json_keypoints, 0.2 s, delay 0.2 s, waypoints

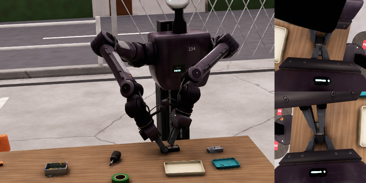R 564 -236 17, 1 51 -86, 100 -2 0, 34. L 561 -201 40, 0 -40 -92, -100 2 -1, 9. Camera 2233 -666 730, -95 19 -26, 21 98 -4
{"right": {"points": [562.3, -296.8, 120.3, 536.8, -235.5, 16.7, 590.8, -236.4, 17.0]}, "left": {"points": [560.9, -153.1, 150.3, 546.5, -200.9, 40.2, 576.0, -201.5, 40.5]}}

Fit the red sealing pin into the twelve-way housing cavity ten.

{"right": {"points": [559.8, -296.7, 111.2, 551.5, -236.5, 7.3, 571.5, -236.9, 7.3]}, "left": {"points": [561.6, -151.9, 139.6, 546.2, -200.5, 29.9, 575.9, -201.0, 30.0]}}
